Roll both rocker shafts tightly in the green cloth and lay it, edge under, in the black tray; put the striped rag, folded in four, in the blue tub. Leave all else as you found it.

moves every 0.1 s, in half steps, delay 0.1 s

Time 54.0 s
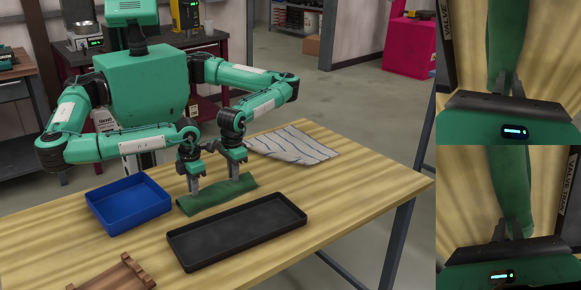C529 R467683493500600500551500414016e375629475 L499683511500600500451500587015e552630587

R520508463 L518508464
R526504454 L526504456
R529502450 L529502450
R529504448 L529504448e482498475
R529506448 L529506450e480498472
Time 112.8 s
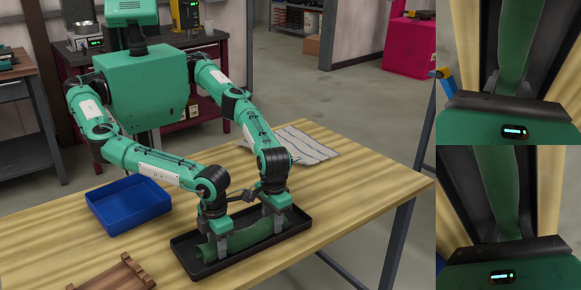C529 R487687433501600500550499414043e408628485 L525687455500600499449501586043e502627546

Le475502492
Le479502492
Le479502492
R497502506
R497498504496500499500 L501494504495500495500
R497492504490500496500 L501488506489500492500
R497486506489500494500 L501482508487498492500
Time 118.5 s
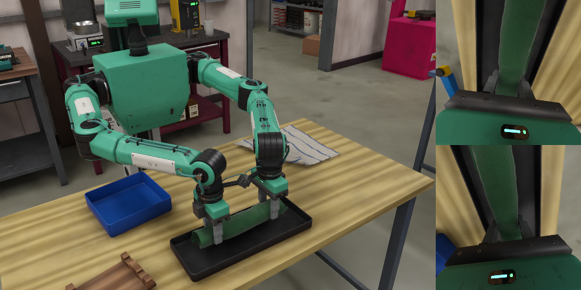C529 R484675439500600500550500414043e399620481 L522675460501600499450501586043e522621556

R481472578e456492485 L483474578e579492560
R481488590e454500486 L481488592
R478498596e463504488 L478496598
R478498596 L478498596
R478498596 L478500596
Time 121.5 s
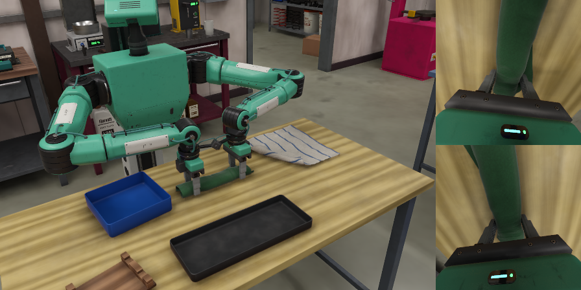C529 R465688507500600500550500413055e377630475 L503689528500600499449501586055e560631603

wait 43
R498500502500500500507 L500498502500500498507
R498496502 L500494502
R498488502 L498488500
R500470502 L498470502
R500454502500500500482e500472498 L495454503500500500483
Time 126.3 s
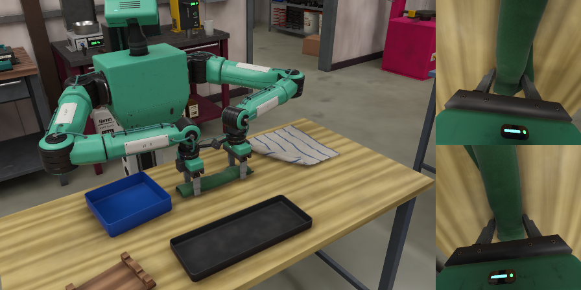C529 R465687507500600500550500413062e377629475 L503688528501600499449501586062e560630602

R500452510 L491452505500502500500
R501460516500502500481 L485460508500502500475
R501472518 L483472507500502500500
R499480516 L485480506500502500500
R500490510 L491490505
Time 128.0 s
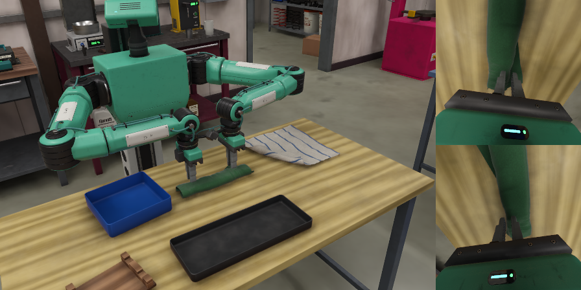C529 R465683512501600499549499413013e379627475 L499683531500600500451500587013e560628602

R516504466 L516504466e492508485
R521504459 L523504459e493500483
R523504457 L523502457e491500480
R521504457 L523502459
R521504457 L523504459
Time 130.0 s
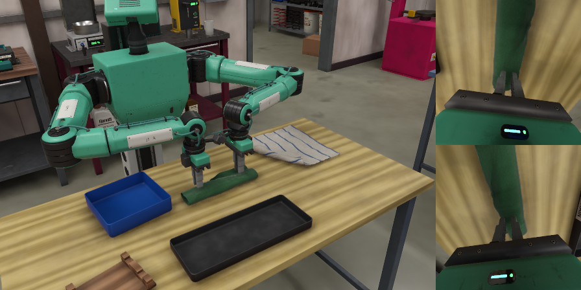C529 R470681503501600499549499413013e380626475 L504682522500600500451500587012e558628598

R503516496 L503516494
R509512481 L511512480
R517504468 L518504466e491494480
R521504461 L523506459e489496478
R521506457 L524506455
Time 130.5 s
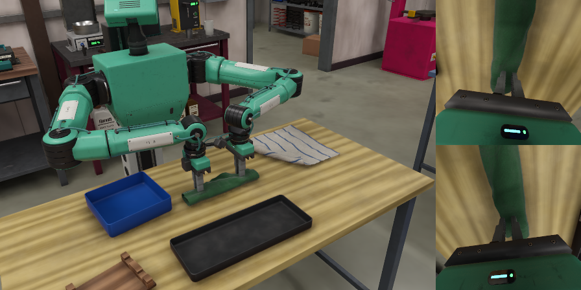C529 R472684498501600499549499413013e382627476 L506684517500600500451500587013e557628595

R523506457 L523506457
R523504459 L523504459
R520502463 L523502461
R515502468 L518502466
R509502481 L511502482
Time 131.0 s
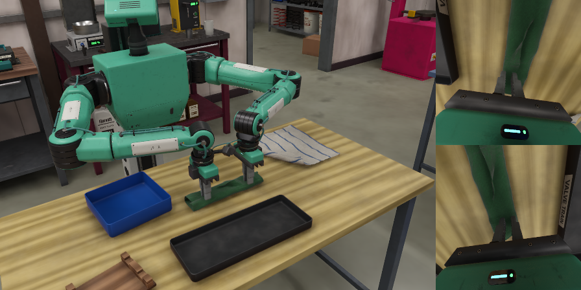C529 R478684488500600500549500413013e385627477 L513684506499600501451499587013e554628590

L503502494
L500502500
hold
R498500500 L500500500
R498484500 L500484500
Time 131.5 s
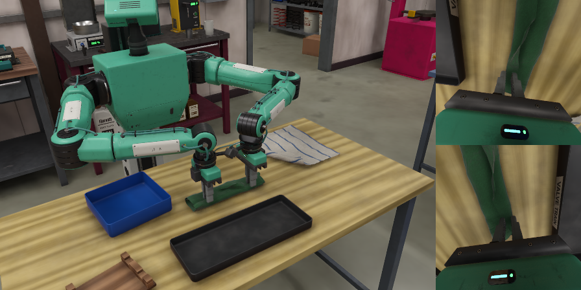C529 R479684486501600500549499413013e386627477 L514684505500600500451499587012e553628589

R497470504 L497468504
R486470524e494480497 L484470526
R474480546 L471482550e513490522
R471490552e485500495 L471492554
R474494544e488510498 L474494544e511494520
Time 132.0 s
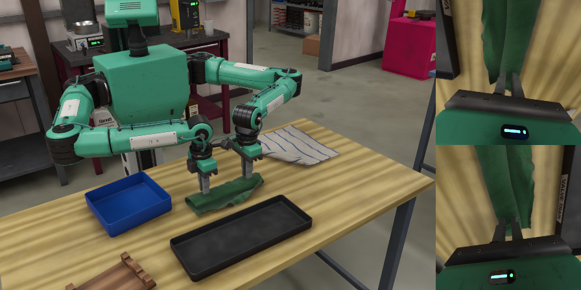C529 R475678493501600499549499413013e383623476 L509678512500600500451500587012e556626593

R484504524e496512499 L484502526
R497496508 L495496507
L497502504500500500500
R500498502
R498500502 L498498502
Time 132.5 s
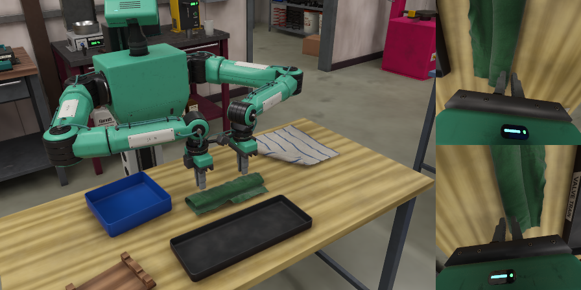C529 R473679496501600499549499413013e382624476 L507679516500600500451500587012e557625595

R495510505 L497508506
R494520509 L495518507
R497522506 L497522504
R502520498 L500520498
R508514487 L506514487
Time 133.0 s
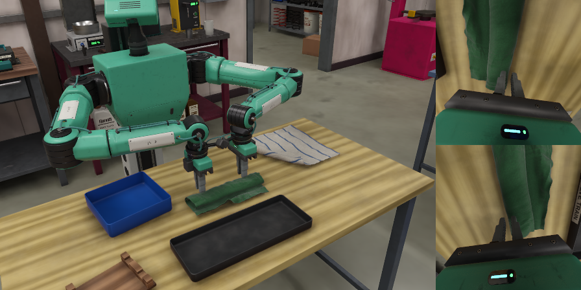C529 R473683497501600500549499413013e382627476 L507683516500600500451500587012e557628595

R512508476 L514508474
R516504466 L520504465
R521504461 L523504461
R521504459 L523504459
R521506459 L523504459
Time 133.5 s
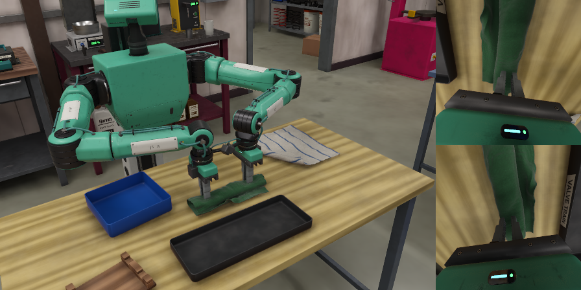C529 R478684488501600500549499413013e385627477 L512684507500600500451500587012e554628591

R518506462e517500505 L520504463
R515506468e515498505 L517502470
R509506481 L511504484
L503502494
hold
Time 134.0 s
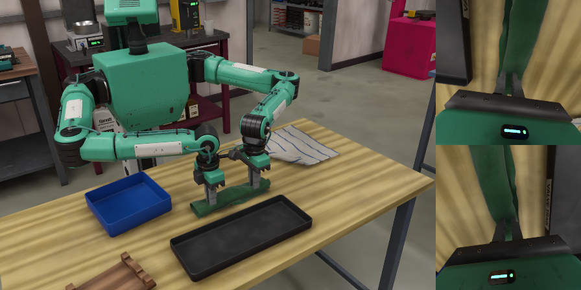C529 R482684482501600500549499413013e388626477 L516684501500600500451500587013e552628587

hold
hold
R498490500 L498488502
R495478505 L495476505
R486478524 L486478526
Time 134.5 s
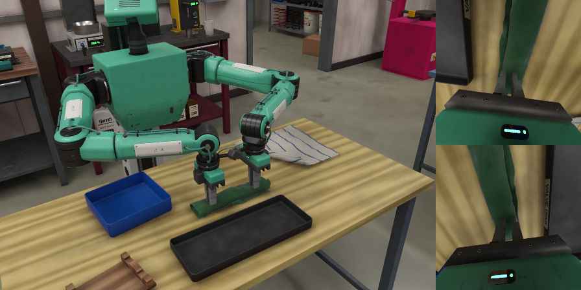C529 R482682482501600500549499413013e388626477 L516682501500600500451500587012e552627587

R475488542 L474488546
R478502537 L477502541
R489512520 L488512522
R497518504 L497518504
R503518492 L506518491
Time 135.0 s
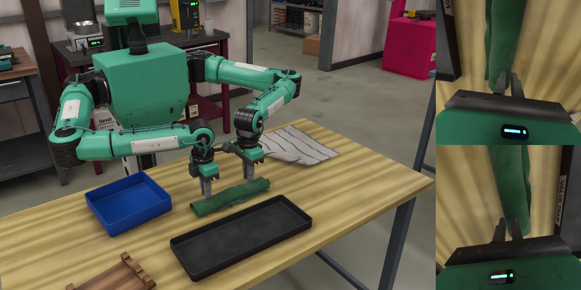C529 R478683488501600499549499413013e384627476 L512683508500600500451500587012e555628591

R511510480 L512510476
R517502468 L518502466
R521502461 L521502461
R519504461e523498506 L523500459e483494471
R518504464e523496506 L521502461
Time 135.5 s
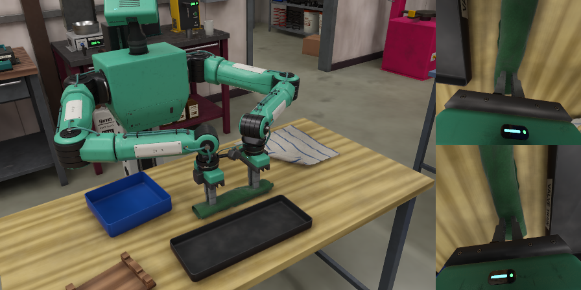C529 R483684480501600500549499413013e389627477 L517684499500600500451500587013e551628586

R515504468 L517502468
R509504481 L511502482
hold
R498504500500500500500
hold
R500500498 L500500500
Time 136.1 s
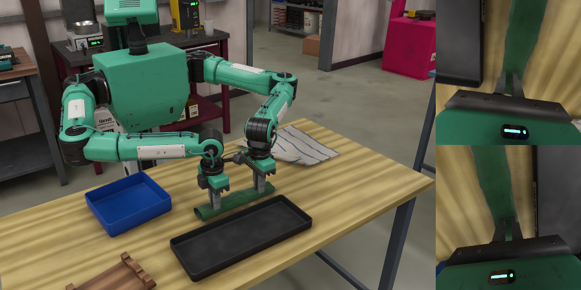C529 R485684476500600500549500413013e391626478 L519684495500600500451500587013e550628583

R498486498 L500484500
R498470498500500500521 L502470500500500500522
R494468501 L501468506
R491476505498500500535 L500478512500500500540
R489484504 L500486512498500500524
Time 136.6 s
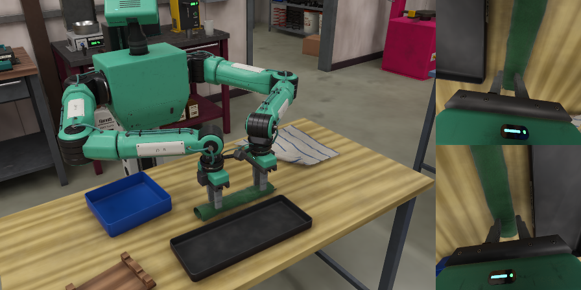C529 R484679476500600500549500413045e390624478 L520679495500600500451500587045e550625584

R489488502500500500518 L500488512498500500520
R489490502 L500488512
R489492504 L500490510
L499494508
hold
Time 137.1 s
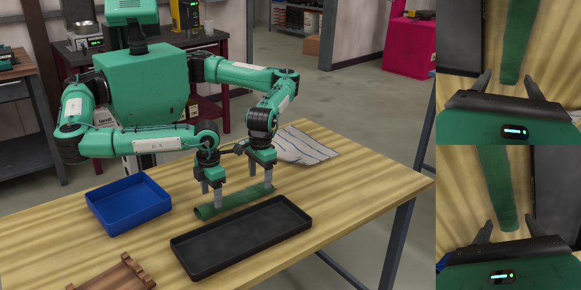C529 R482677476500600500549500413074e388623477 L520677498500600499451500587074e552625586

hold
hold
R498514502 L498514502
R498528502 L498530502
R498538502 L500538502
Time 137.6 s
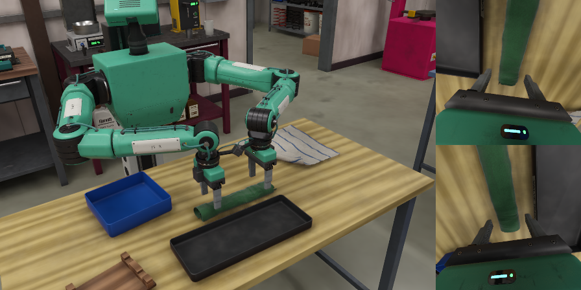C529 R482680476500600500549500413074e388625477 L520680498500600499451500587074e552626586

R500538502 L499538504502498498497
R500534502 L499534504e496512497
R498528502500500500492 L498528502500500500495
R498516502 L498516502
R500506502500500500472 L498508502500500500473
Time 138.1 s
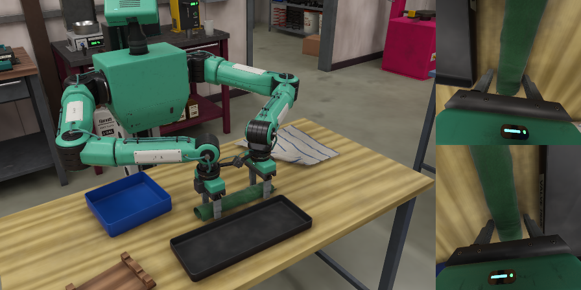C529 R482688476500600500549500413066e388629478 L520689498500600500451500587066e552630586

R500500500 L500500500
R500498498 L500498498
R500500498 L500498498
hold
hold
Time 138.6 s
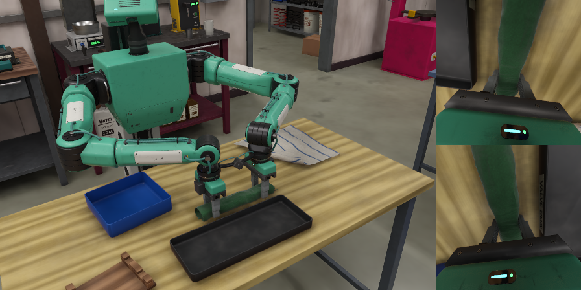C529 R482688476500600500550500413043e388629478 L520689498500600501451499587043e551630586

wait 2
R498478500e500488500 L500476500
R498456500e504472499 L500454500
R498434500 L498434500
R498424498 L498426498498500500500
R501424482496502497500 L501424482496500497500e490460484
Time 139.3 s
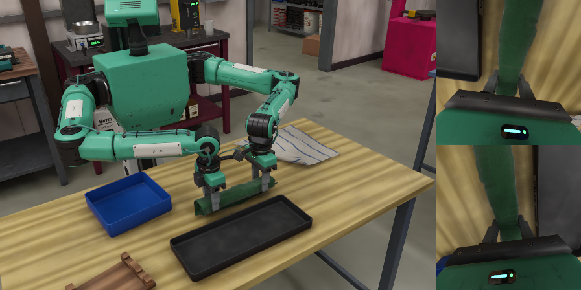C529 R482677475500600500549500413043e388623477 L520677497500600500451500587043e551625586

R504442462493502495500 L504440464493500495500
R506464440489500494500 L508464440489500492500
R508484424485500491500 L510486425485500491500
R510494416483502491500 L512496417483500491500
R510498414483502491500 L512498415483500491500
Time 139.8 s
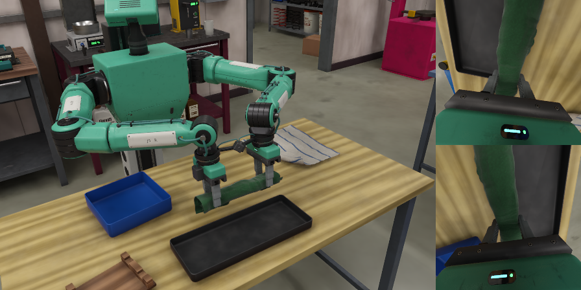C529 R485669459506599490549488414043e388619477 L523669480506599489451512586043e545620576

R510498414483502491500e512500504 L514498415483500491500e456500450
R510498414483502491500e513500504 L514498415484500489500e449498451
R510496416481500491500e515502505 L514496417484500489500e446502447
R509496418483500491500e517506507 L513498419483500491500e445506450
R507496432487502492500e519506505 L511498433485500491500e446506459
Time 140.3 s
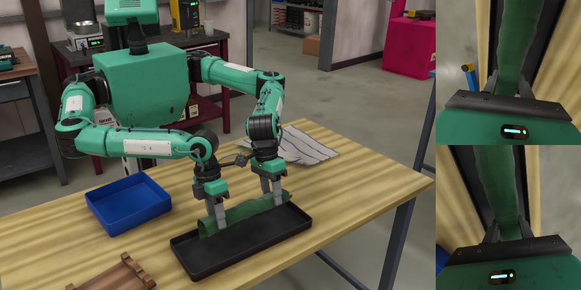C529 R489670435514596475547471417043e391619478 L527670457514596475453529584043e532620564

R504496450489502494500e517506505 L510498451489500492500e453504466
R502494474e513506506 L506496477e473504479
Re510504504 L503494496e486502490
Le491502492
hold
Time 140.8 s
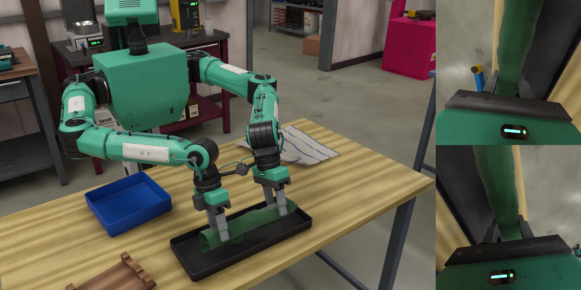C529 R490670428517594470546466418043e393619479 L528670449517594470455534582043e527620559

hold
hold
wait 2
R500508498491500494500 L504510501491498494500
R503522494482500489500 L507524495482498489500
R501532494476502488500 L507532495478500486500
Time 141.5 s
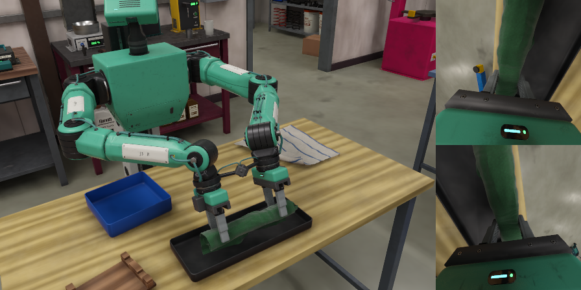C529 R490673427521591464545459421043e390621478 L528673448521591464456541580043e529622561

R501530496478502488500 L507530497478500488500
R497526506485500491500 L501528506483500491500
R493522515493500495500e486514498 L497522516
R489518520500500498500e490510498 L492518521
R486514522506500503500e498506500 L490516525504498503500
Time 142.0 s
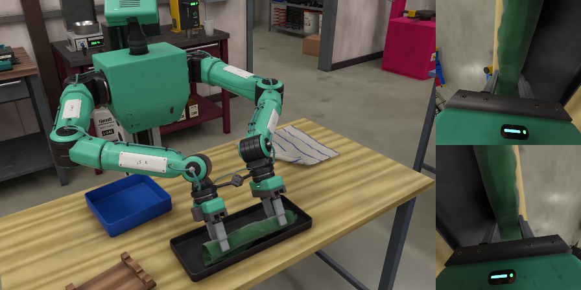C529 R490681428526585455541447426043e384625476 L528681449526585454459553575043e535627566

R486512522513502508500e514508502 L490514523513498508500
R489510520520502511500e521502506 L492510521522500512500
R489508518524500514500 L492508521524500514500
R489506518524500514500 L492506521524498514500
R489504518524500514500 L492506521526498514500
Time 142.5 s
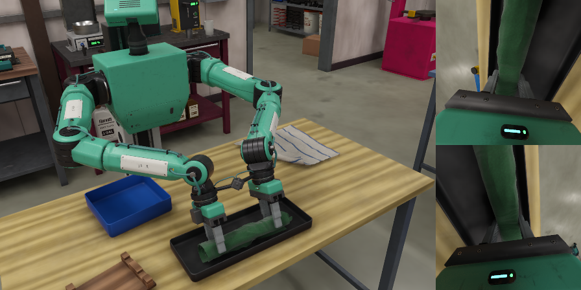C529 R487685432517594471546466418043e388626477 L525685454516594470454534582043e531628563

R489504518526502514500 L493506519526500512500
R491506517526502514500 L493506519524500512500
R491506517524500514500 L493504519526498514500
R491504517524500514500 L493504519526498514500
R490504514522502512500 L493504517522500512500
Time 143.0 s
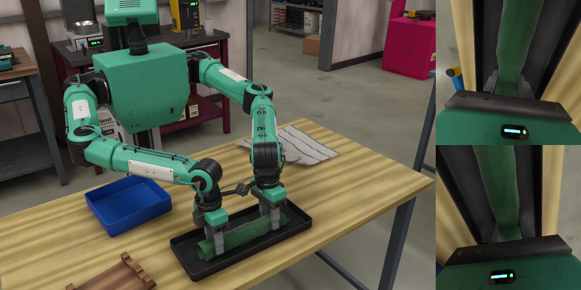C529 R485687436504600494549493413043e398627481 L523687457503600494451507587043e520628555

R494502511515502509500 L496502513513500506500
hold
hold
L499498504500500500500
R497500504 L499498504
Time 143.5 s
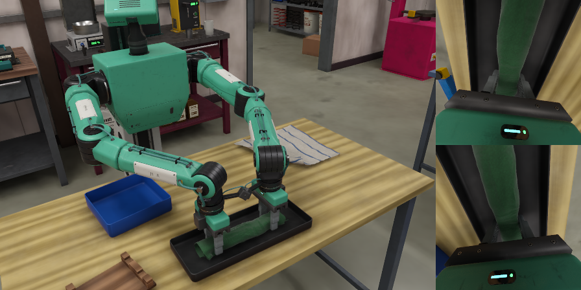C529 R485687437500600500549500413043e402627482 L523688458500600500451500587043e515628552

R497500504500500500500
hold
hold
R497500504500502500513 L499500506500500500513
R497498504500500500521 L499498506500500500521
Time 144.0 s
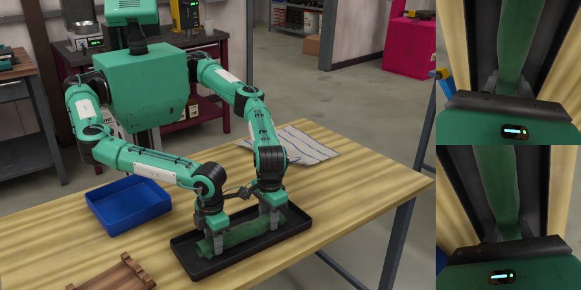C529 R484688437501600500549499413056e401628482 L523688459500600500451500587051e515628552

R499492504 L499490504
R499482504500500500500 L499480504
R499460504 L497456504
R499438504e510488504 L497432508e496462497
R498424510 L495418515
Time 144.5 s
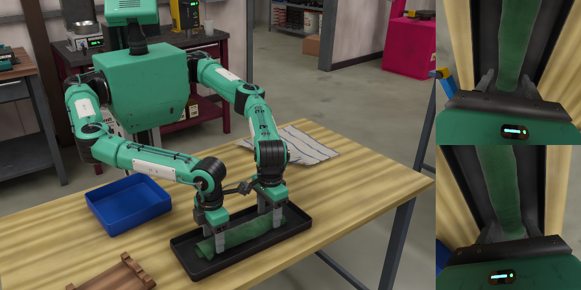C529 R485680437501600500549500413064e401625482 L523679459500600500451500587064e516624553

R497422518500502500500 L495420528500496500500
R499438528500514500500 L493442545500482500500
R502462539500526500500 L490468561500470500500
R502480547500532500500 L488486573500464500500
R502488551502534500500 L487494581500462500500e569504560
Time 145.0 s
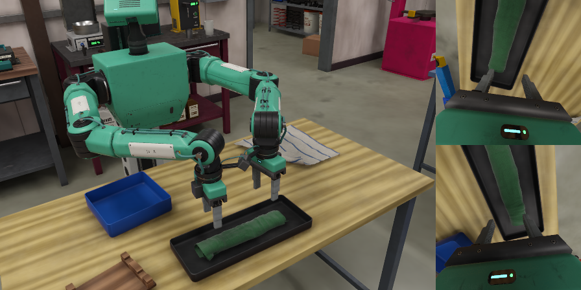C529 R485667445501600499534499406064e397621480 L521666471501600500436501576064e533619564

R499494557502534500500e487472496 L484496587500462502500e565502563
R500496561500534500500 L484496587500464502500
R498494559500536500500 L484498587500464500500
R500500559502536500500 L484500587502462500500
R502498559502536500500 L484500585502462502500
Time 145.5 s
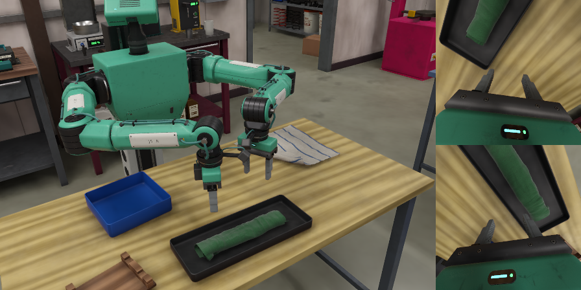C529 R485666460500600499501499400064e393617479 L517666494501600499413501550064e549620582

R502496559502536500497 L484498585502462502497
R502496561500536500500 L482498584502462502500e534504554
R502496561500536500491 L478498582500462502490e528500549
R503498565502534500500e504494503 L477498579500462500500
R507496568502534500490e513498504 L477498575502462500490
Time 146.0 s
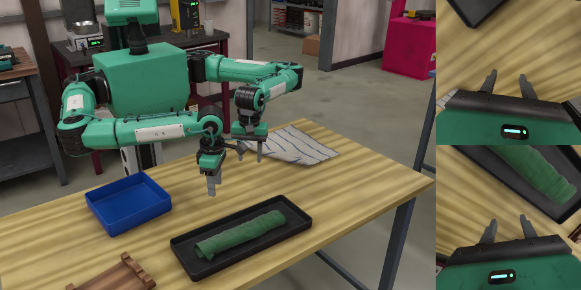C529 R486666477500600500468500405052e392617479 L512665516501600499401501517051e558621597

R509496570500536500500e517504505 L476498573502462502500
R509498570500536498490e517502507 L474498573500462502491
R509498570502536498500 L474498573500464500500
R511496569502536500489 L474498573500464500490
R511492569500536500500 L474494571500462500500
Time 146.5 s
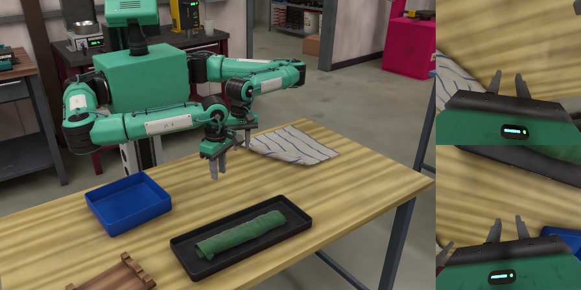C529 R489665496500600500438500421021e397617480 L506665536501600499402500482022e563622609

R508496572500534500491 L474498573502462502490
R509496568502534500500 L474496571502464502500e510494538
R509498566502534500496 L476496569500466500497
R505498554500528500500 L481496556500472500500
R502498537500520500500 L483498540502480500500
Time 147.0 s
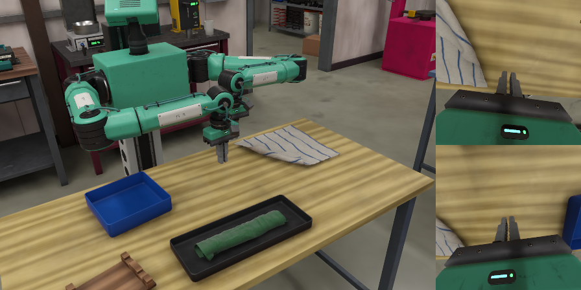C529 R492665513500600500417500444006e403616483 L500664554500600499413500451007e565621619

R501498518 L491498521502488500500
hold
L496498499500500500500
L496498499
hold
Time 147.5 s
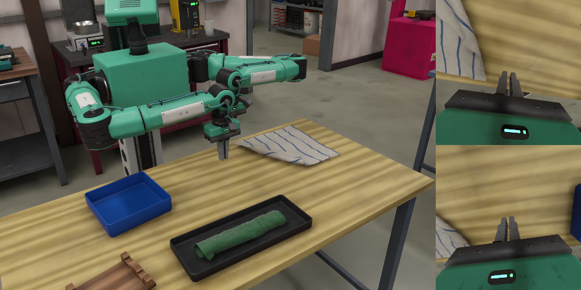C529 R492665516500600500415500447006e405616483 L499664557500600500415500447007e566621620

hold
R496498501
hold
R496498499
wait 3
B500502500
B499509499
B499519498
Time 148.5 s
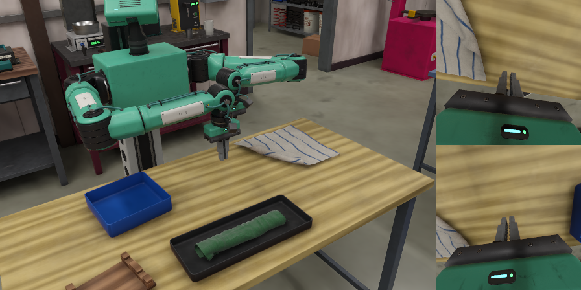C529 R492664516500600500415500447006e405617484 L499664557500600500415500447007e567621621

B499530497
B498540497
L502500502 B497548496
B497554495
B497560494
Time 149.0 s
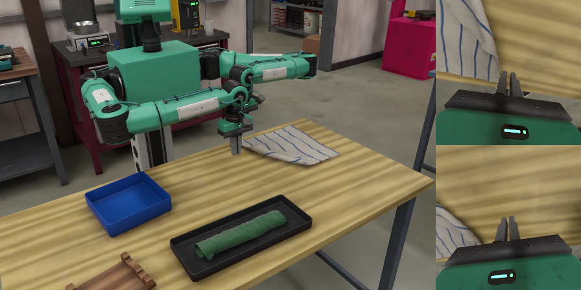C529 R507665526500600500415500448006e422617497 L515664567500600500415500448007e585621631

B497564494
B497566494
B496567494
B496567494
B497565495
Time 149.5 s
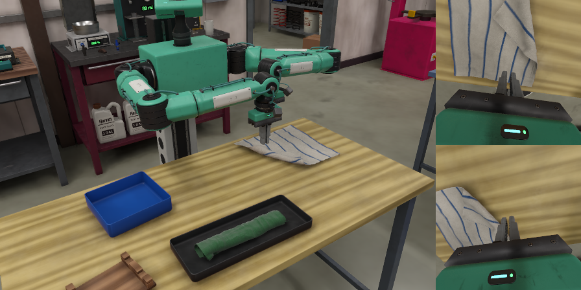C529 R535665544500600500413500450006e449617517 L543665585500600500413500450007e615621647

B497561495
B497556495
B497549495
B498542496
B498532497
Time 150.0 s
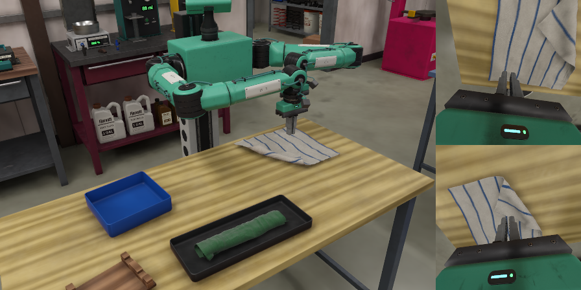C529 R558665559500600500412500452006e470617533 L567665600500600500412500452007e639621660

B499523498
B500512499
hold
hold
hold
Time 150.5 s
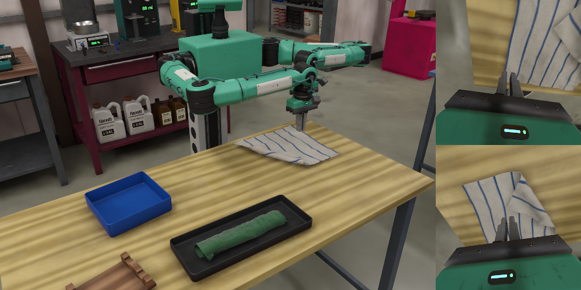C529 R565665563500600500412500452006e475617536 L574664603500600500412500452007e644621662

hold
hold
hold
hold
R496520499 L494522499500500500503
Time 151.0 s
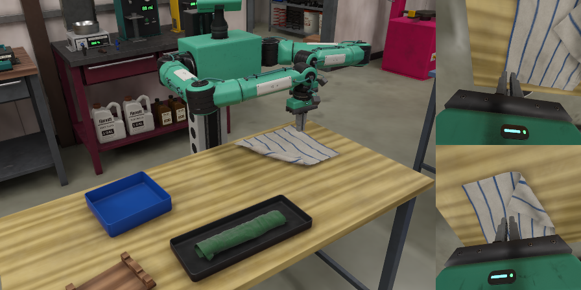C529 R565665563500600500412500452006e475616536 L574664604500600500412500452007e644621663

R496544497500498500494 L493548495500498500493
R495568495 L491572492
R495580493500498498500 L489582492500498500500
R495572495 L489572494
R494554497 L492552497
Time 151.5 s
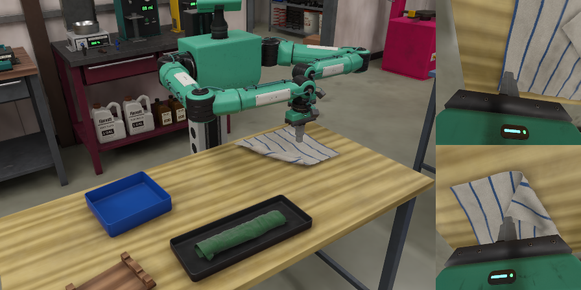C529 R564680562500600500413500451000e474627536 L572681602500600500413500451000e644630661

R496538499e502518502 L496538499
R498530502e504512503 L498530500
R500514502 L498516500
hold
hold
